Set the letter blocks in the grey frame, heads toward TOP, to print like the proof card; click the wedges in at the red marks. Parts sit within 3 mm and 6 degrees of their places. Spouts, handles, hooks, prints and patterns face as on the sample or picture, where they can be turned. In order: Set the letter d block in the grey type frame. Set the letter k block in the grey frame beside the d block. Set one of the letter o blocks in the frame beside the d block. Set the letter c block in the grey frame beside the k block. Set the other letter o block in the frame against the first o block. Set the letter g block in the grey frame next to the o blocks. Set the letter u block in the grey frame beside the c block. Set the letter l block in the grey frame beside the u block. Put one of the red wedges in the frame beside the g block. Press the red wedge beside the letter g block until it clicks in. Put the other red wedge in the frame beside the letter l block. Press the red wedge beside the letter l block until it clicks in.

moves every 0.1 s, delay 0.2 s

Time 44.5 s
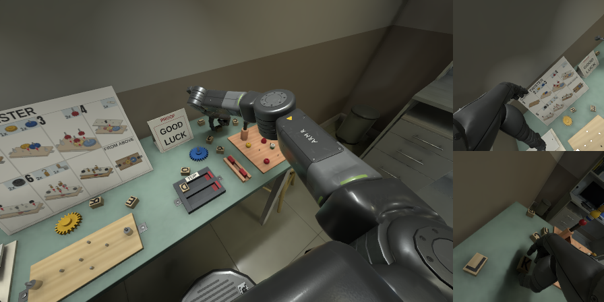C546 R494624409493599510580500559027t515518624i515576625m507543574r490540566l479539560e533558335 L388507286500600500543500410096t515512623i521394624m504394625r487393622l472396602e397492192 E474545

R501500500t500503500i500497500
Rt500508500i500491500
Rt500512500i500488500
Rt500503500i500497499
Rt501509498i501491497m500500498r500501498l500501498
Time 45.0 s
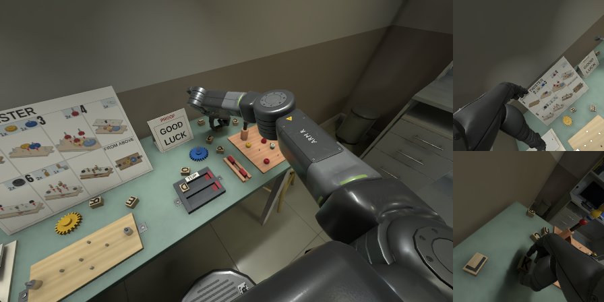C546 R494624409493599510580500559017t515524624i515569626m507543574r490540566l479539560e533558335 L387507286500600500543500410096t515512623i521394624m504394625r487393622l472396602e397492192 E474545

R501497499t502516496i503484495m500500497r500500497l501500497
R501488499500501501500t502520494i503481494m500500497r500500497l501501497
R501477496500502501500m500500497r500500497l501501497
R498467484500508501500t502520494i502481494m500500497r500500497
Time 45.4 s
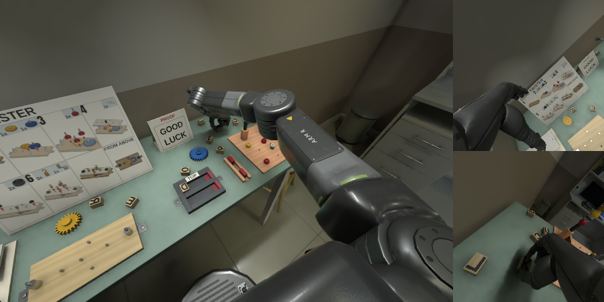C546 R494623409492599510581500559014t515526624i516567625m507543571r490540563l479539557e533557335 L387507286500600500543500410096t515512623i521394624m504394625r487393622l472396602e397492192 E474545

R495464470499514501500m500500497r500500497l500500498
R493469456499520501500m500500497r500500497l500500498
R491478448499525502500
R490486445498527503500m500500497r500501497l500501498e495488499
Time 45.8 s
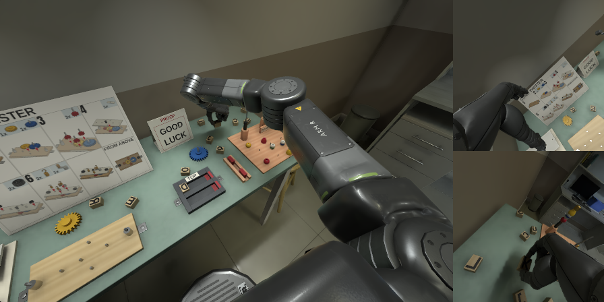C546 R491609397493599511590502543014t515527624i515567625m507543568r490540560l479540554e536549336 L388507286500600500543500410096t515512623i521394624m504394625r487393622l472396602e397492192 E474545

R490490443498528503500e491482498
R490492443499528502500e490479496
R490494442499528502500m500501498r500501499l500501498e491477495
R491496441499528503500e490477494
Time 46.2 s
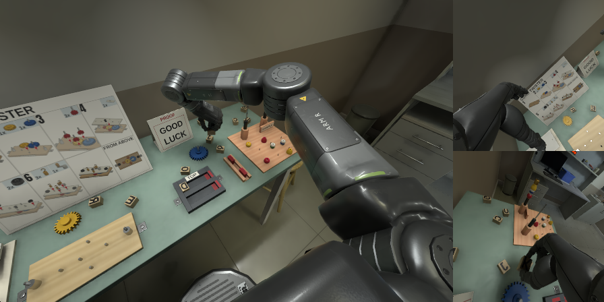C547 R487604373493599513600506504014t515527624i515567625m507543565r490541557l478541552e534541335 L388506286500600500543500410096t515512623i521394624m504394625r487393622l472396602e397491192 E474545

R490499441499528503500e489477493
R490501442499528503500m500501499r499501499e491480493
R490501443500529503500
R491502443500529502500
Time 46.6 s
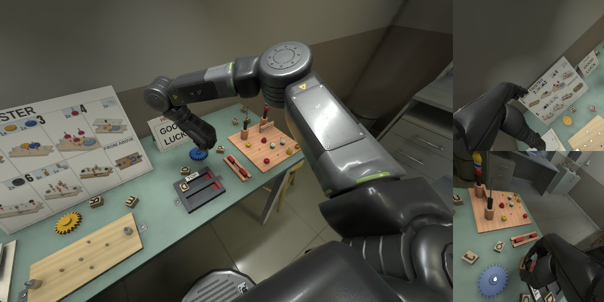C546 R482604349495599516593511464015t515527624i515567625m507545563r490542556l478542551e530532332 L387506286500600500543500410096t515512623i521394624m504394625r487393622l472396602e397491193 E474545

R491506443500528502500
R490512445500526503500
R491518449500525502500e497511502
R494522465500517501500e497516503
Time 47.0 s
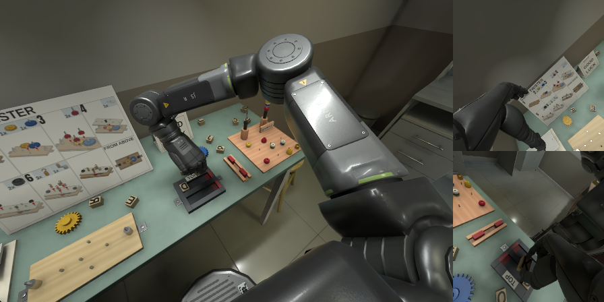C546 R478607325499598519570514430015t515527624i515567624m507545563r490542556l478542551e529531332 L388506286500600500543500410096t515512623i521394624m504394625r487393622l472396602e397491193 E474545

R497523480500510501500e496514502
R499515492
hold
hold
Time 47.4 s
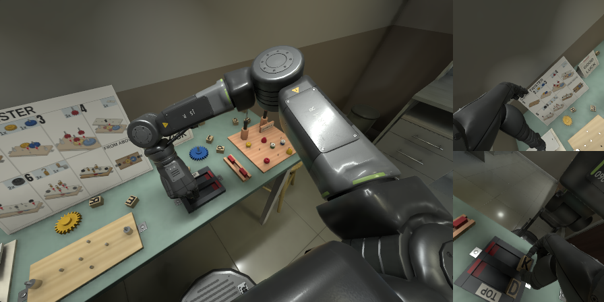C546 R476615315502598520557515419015t515527624i515567624m507545563r490542556l478542551e528536333 L388506286500600500543500410096t515512623i521394624m504394625r487393622l472396602e397491193 E474545

hold
R502505499
R502510499499500500500
R502511500
R502508500
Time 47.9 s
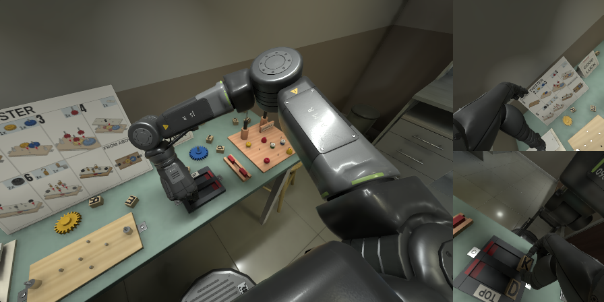C546 R476617315501598519557515419015t515527624i515567624m507545563r490542556l478542551e527538333 L388506286500600500543500410096t515512623i521394624m504394625r487393622l472396602e397491193 E474545

R502505499
R503502498498500499500
R501501499493500496500
R499502502490500493500
